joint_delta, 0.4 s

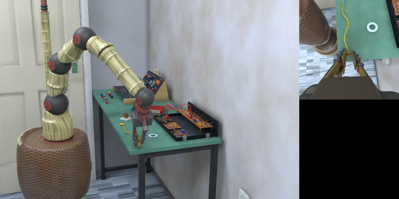R joints 40 13 29 88 18 72 -148, 453 -248 40, -7 44 -89, 99 16 -1, 20. Torso joints 15. Base. Camera 343 -1860 707, 10 96 -27, 99 -10 0

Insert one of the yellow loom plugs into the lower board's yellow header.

R490461498528565469624480 B500500500
